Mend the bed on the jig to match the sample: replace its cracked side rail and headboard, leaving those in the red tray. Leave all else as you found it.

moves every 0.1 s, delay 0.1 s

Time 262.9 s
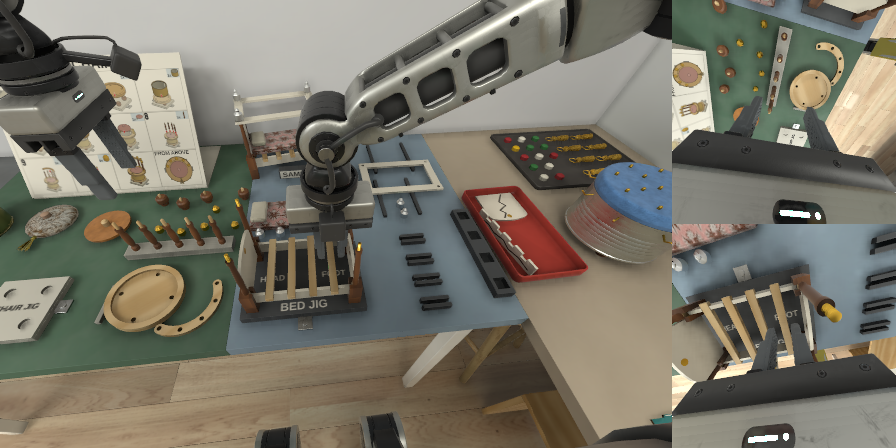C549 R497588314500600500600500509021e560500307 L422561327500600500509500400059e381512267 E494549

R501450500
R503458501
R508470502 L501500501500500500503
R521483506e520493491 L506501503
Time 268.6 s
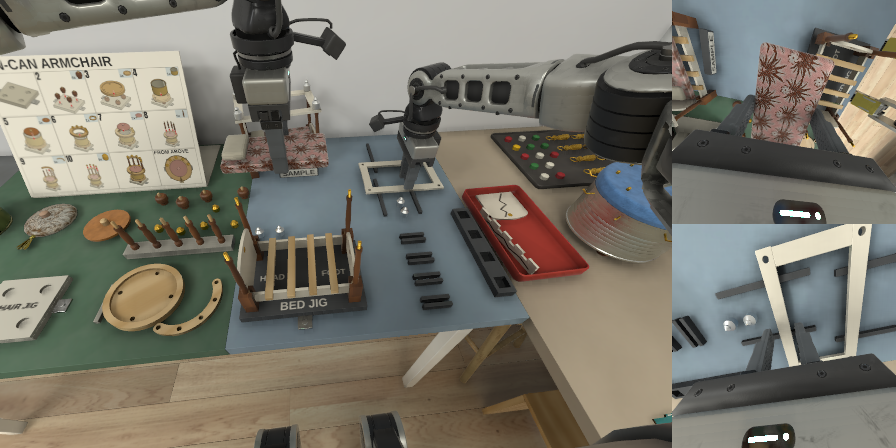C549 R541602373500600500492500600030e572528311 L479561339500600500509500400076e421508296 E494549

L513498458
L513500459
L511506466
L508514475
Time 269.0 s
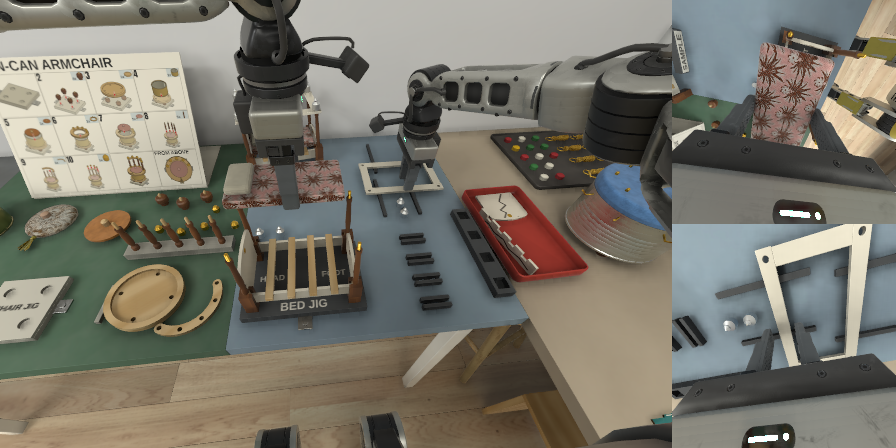C549 R541603373500600500492500600030e572528311 L484561320500600500509500400076e417504294 E494549

L505526486
L502534495
L500529499
L500518500
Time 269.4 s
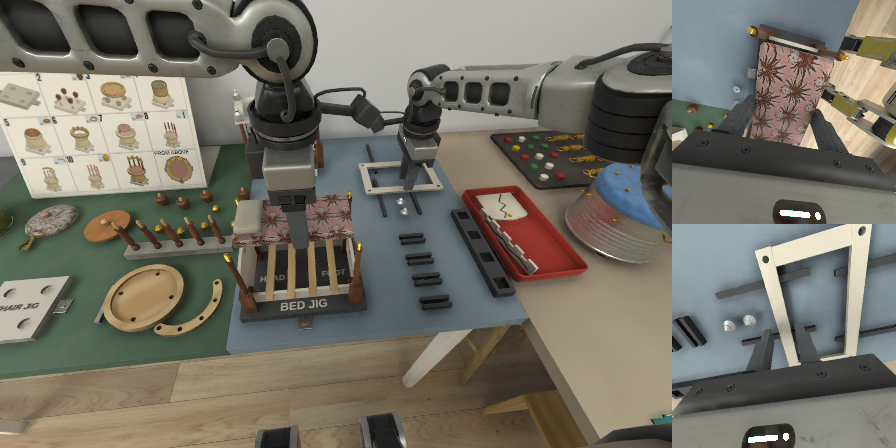C549 R541603373500600500492500600030e572528311 L487571313499600500509500400076e417508295 E494549

L500509501
hold
hold
hold
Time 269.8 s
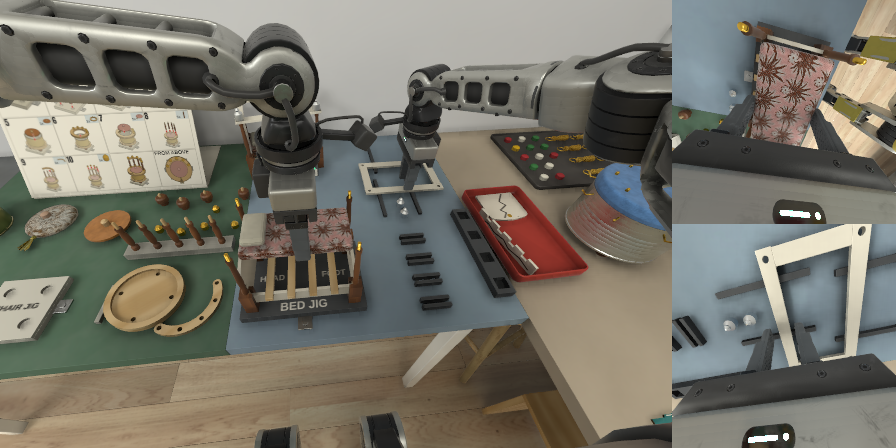C549 R541603373500600500492500600030e572528311 L487576313500600500509500400076e418511296 E494549

L500504500
L500511500
L500522499
L500530499e501512503
L500531500e501513503
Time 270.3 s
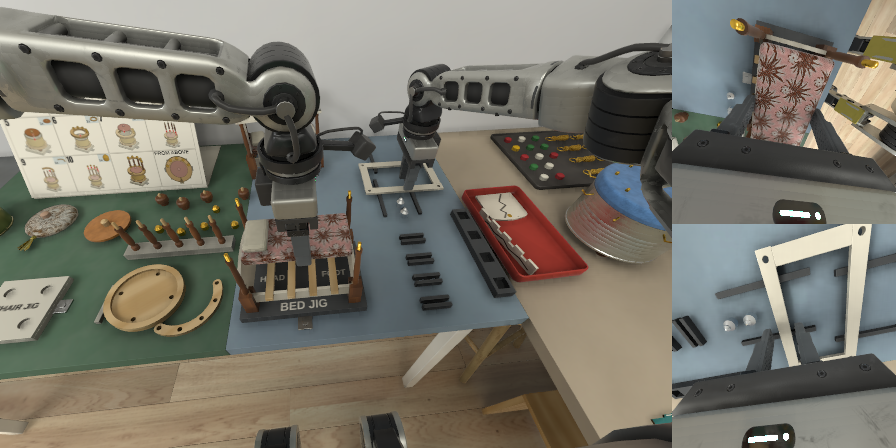C549 R541603373500600500492500600030e572528311 L487581313500600500509500400076e418514297 E494549

L500527500e502513503
L500520500e501510502
L500513500e500506501
L500506500
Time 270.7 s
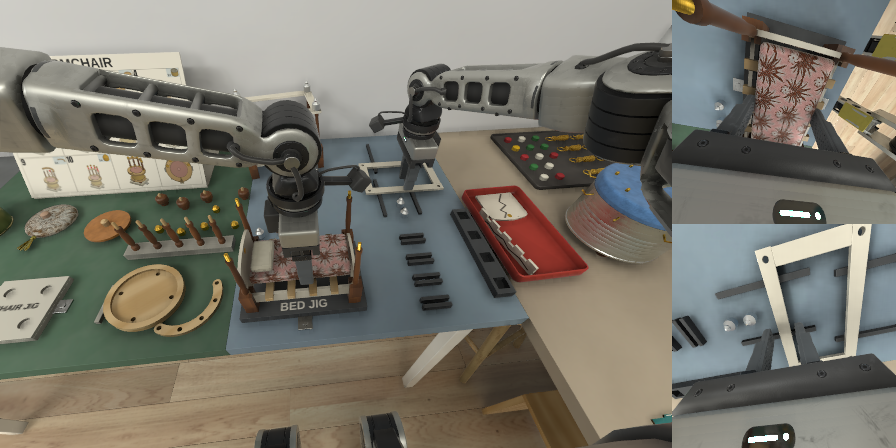C549 R541603373500600500492500600030e572528311 L487593313500600499509500400076e419519298 E494549

hold
hold
R500506500 L500500500500500500522
R500511500500499500500 L500499500
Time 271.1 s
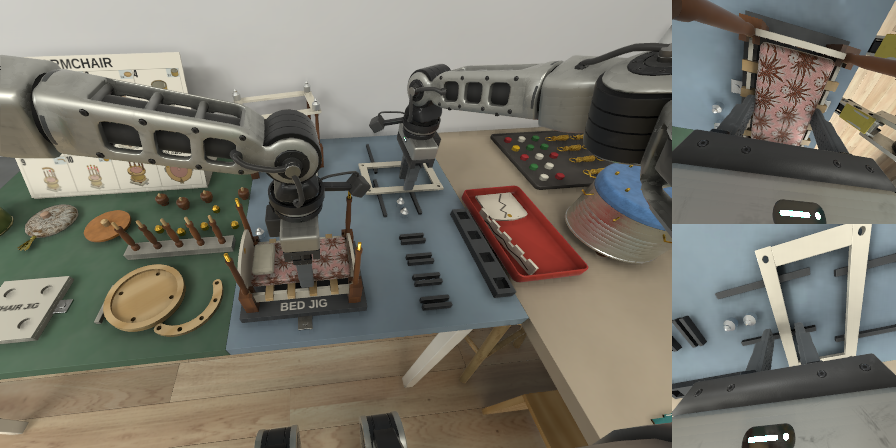C549 R541603373500600500492500600030e572528311 L487595313500600500509500400076e419520298 E494549

R500512500 L500494500
R500511500 L500487500
L499475501500498500500
R500502500 L497465502500493500491
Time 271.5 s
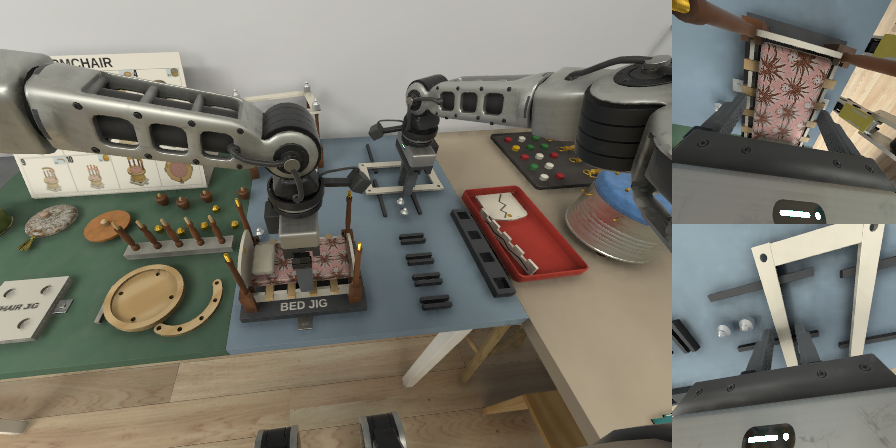C549 R541607373500600500491500600030e571531311 L487592313500600500509500400098e419518298 E494549

L493460503500481500500
L489461505500468500489
L486466507500459500500
L484470509500453500491e488479488
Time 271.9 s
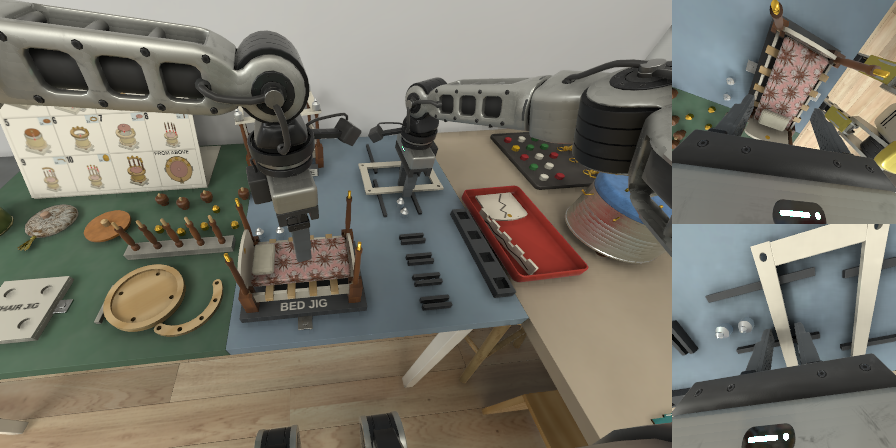C549 R541608373500600500491500600030e571531311 L484576315500600500536500407079e415510295 E494549

L482475509500451500500e489480488
L480479508500451500491e489484488
L477485508500451500500e487487487
L475490508500450500493
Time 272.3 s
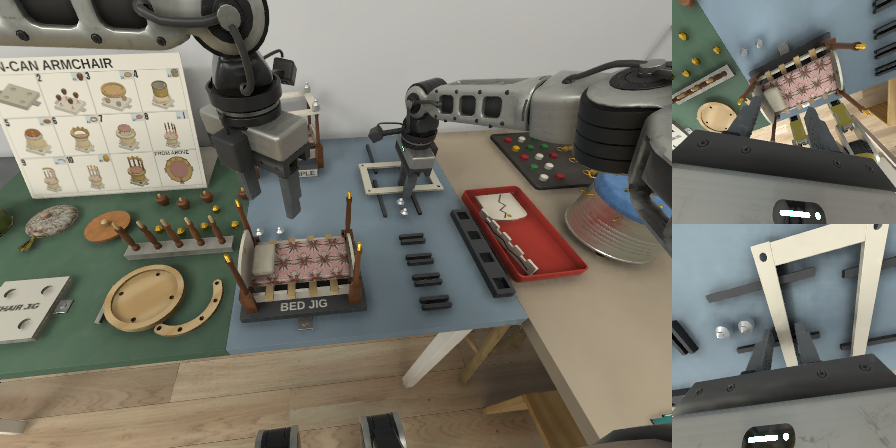C549 R541608373500600500491500600030e571531311 L476564318500600500589500454061e410502290 E494549

L474495507500450500500
L473498507499451501492
L473499507499451501500
L473499507500451500492
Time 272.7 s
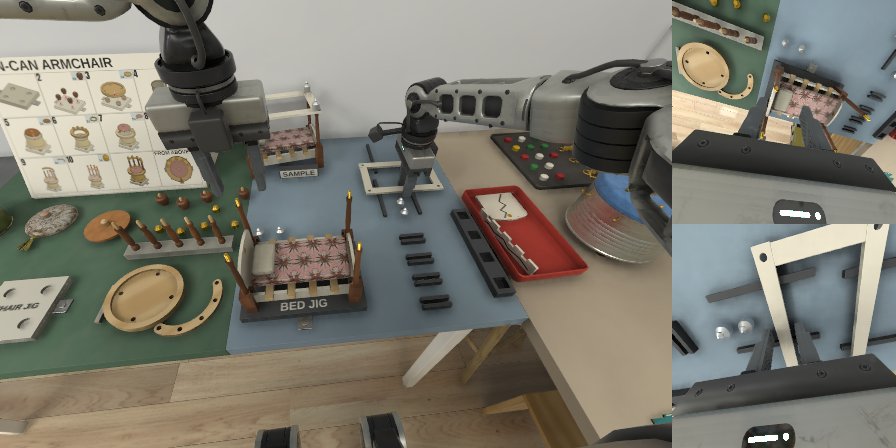C549 R541608373500600500491500600030e571531311 L465561322500600500596500527046e404499284 E494549

L472499507501451500500e488494487
L473498507500451500494e490494488
L476498507500455500500e492495490
L478499506500461501500
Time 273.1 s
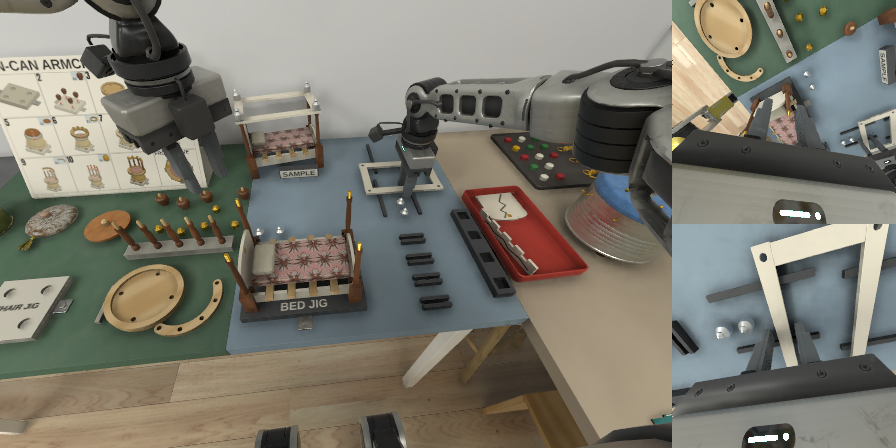C549 R541608373500600500491500600030e571531311 L451560326501600500545500589032e397496278 E494549

L484499504500472501500
R500500500500500500470 L490500502500483500500
L496500501500492500500
L499500501500498500497
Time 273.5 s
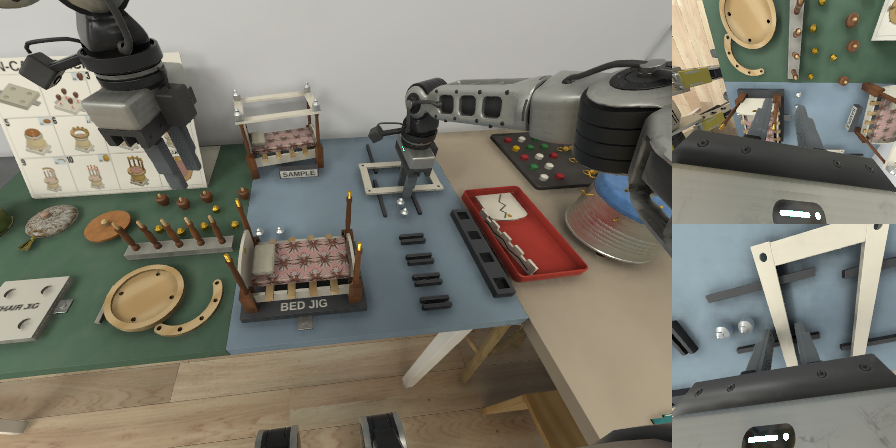C549 R541608373500600500491500600018e571531311 L446560327500600500511500599032e395496276 E494549

hold
hold
hold
R500494500
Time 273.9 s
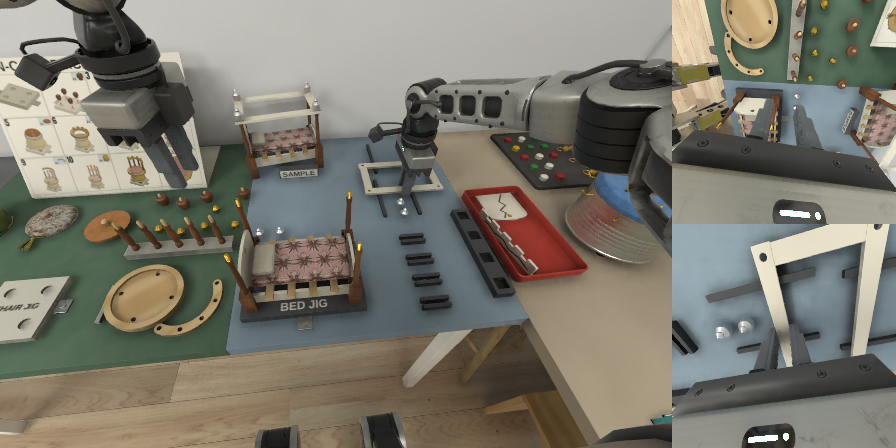C549 R541608373500600500491500600017e571531311 L445560327500600500509500600029e395496276 E494549

R500487500
R500474500
R499464499
R498455498
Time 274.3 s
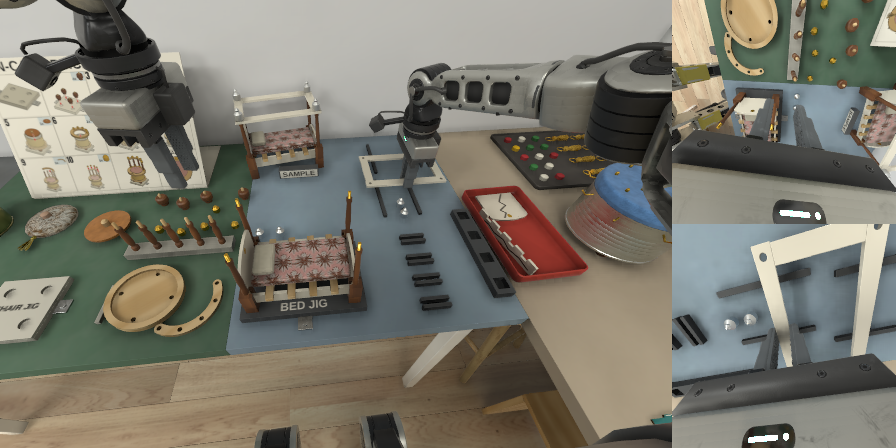C549 R541600373500600500491500600017e573528310 L445560327500600500509500600029e395496276 E494549

R495452494
R488454486
R482460478e507473493
R475468471e505475493
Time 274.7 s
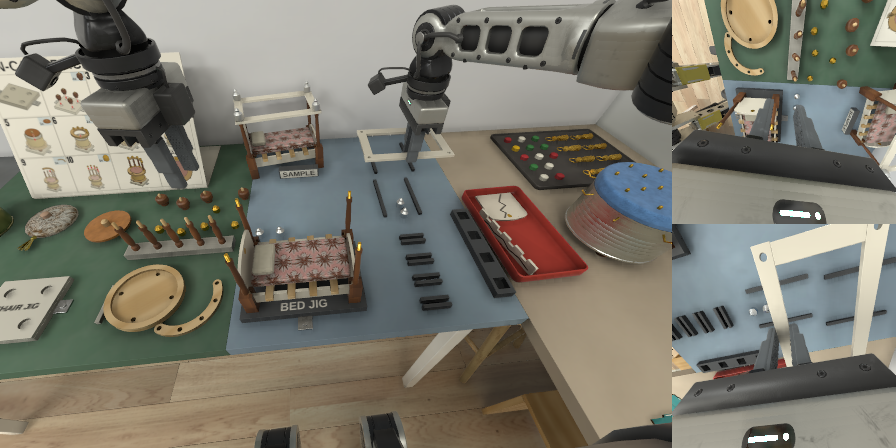C549 R537580368500600501491499600017e576517309 L445560327500600500509500600029e395496276 E494549

R472476466
R470479464
R470480464
R469482463
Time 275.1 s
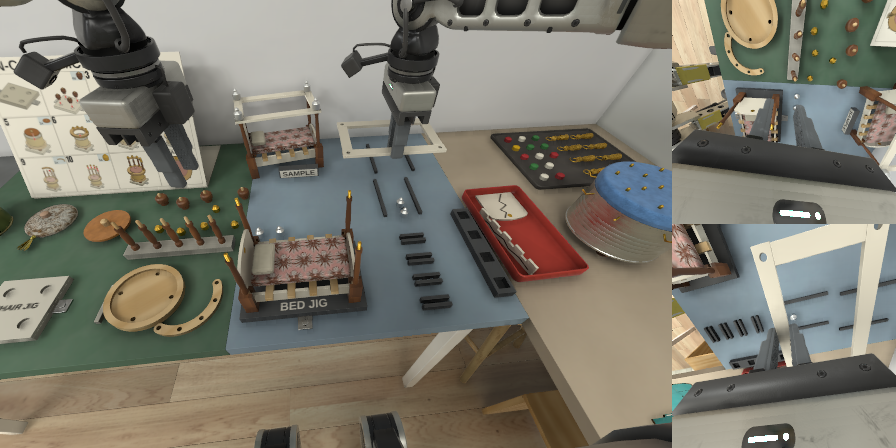C549 R525569354500600501491499600017e578507306 L445560327500600500509500600029e395496276 E494549

R469484462
R470486461
R470489460e489485498
R470493458e487485498
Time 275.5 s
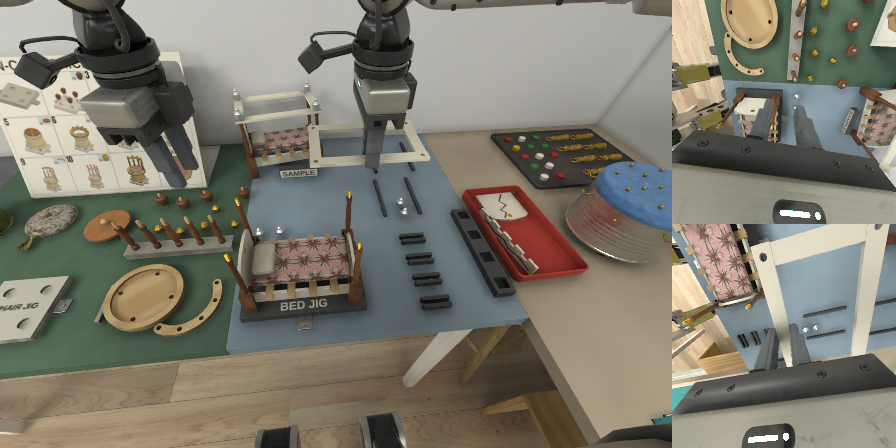C549 R509562335500600501491499600017e574499304 L445560327500600500509500600029e395496276 E494549

R471495458
R471496458
R471497458
R472498458
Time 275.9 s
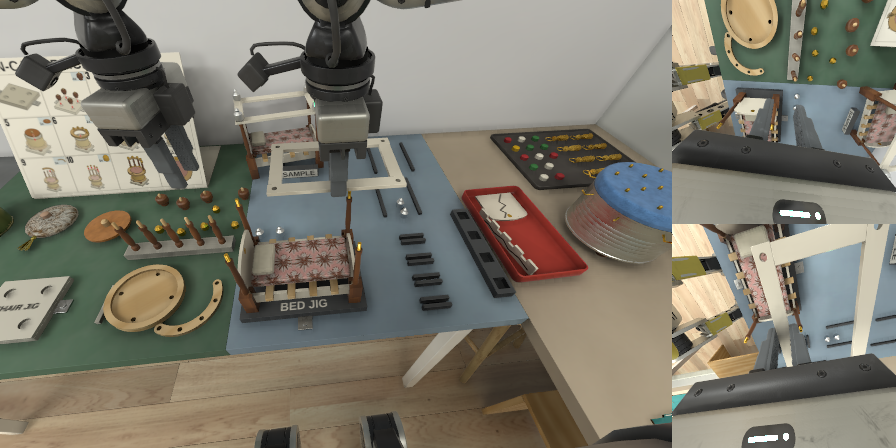C549 R498560319500600500491500600017e569496304 L445560327500600500509500600029e395496276 E494549

R473498460
R478501467
R484504476e483494498
R491508487e489498499
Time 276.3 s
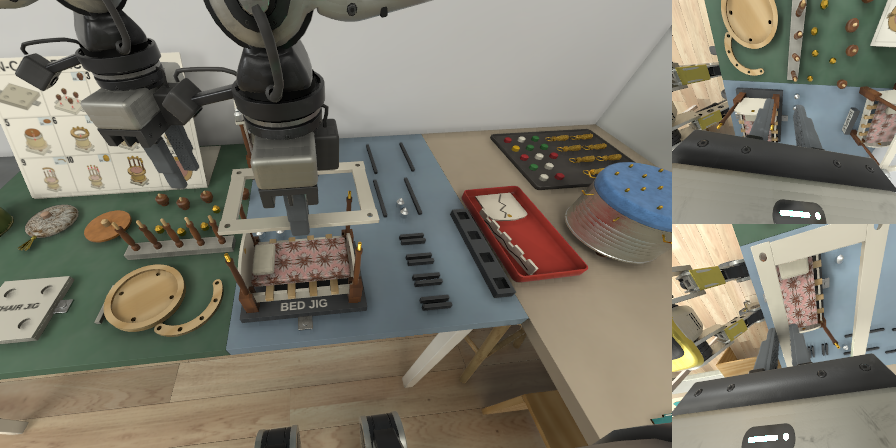C549 R487560303500600500491500600017e559492304 L445560327500600500509500600029e395496276 E494549

R497510495e495502501
R499508499
hold
R500500500
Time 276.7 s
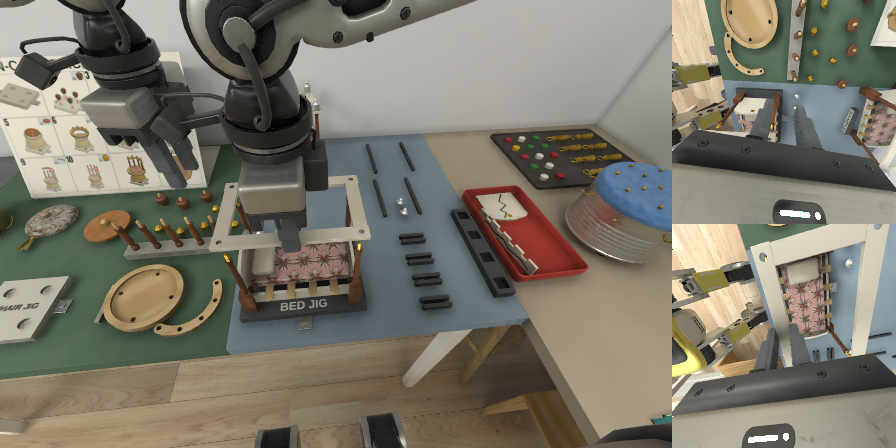C549 R486564300500600500491500600017e556492304 L445560327500600500509500600029e395496276 E494549

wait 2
R500503500
R500507500
R500509500
R500508501500499500500
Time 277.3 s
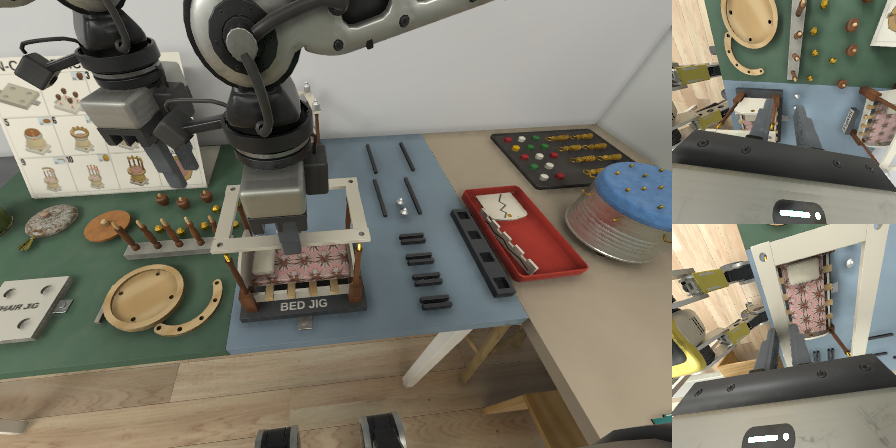C549 R486565300500600500491500600017e555492304 L445560327500600500509500600029e395496276 E494549

R500506501
R500505500
R500504500
R500504500
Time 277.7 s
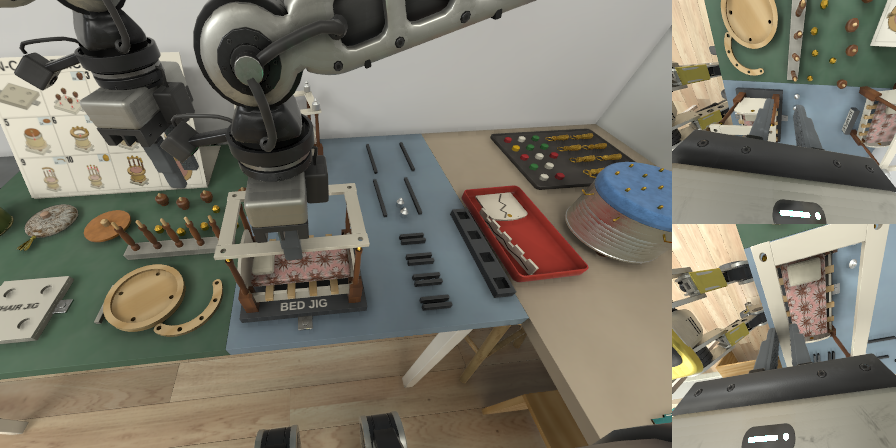C549 R486568301500600500490500600017e555494305 L445560327500600500509500600029e395496276 E494549

hold
hold
hold
R500502500
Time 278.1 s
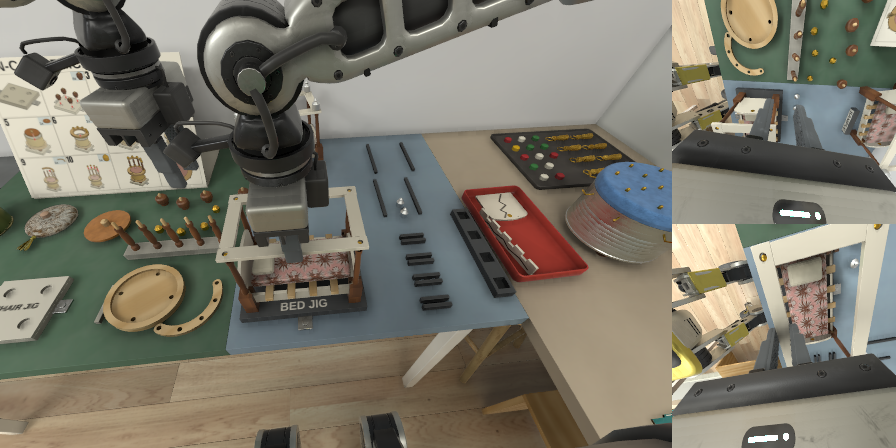C549 R486569301500600500490500600017e555494305 L445560327500600500509500600029e395496276 E494549

R500504500
R500506500
R500506500
hold
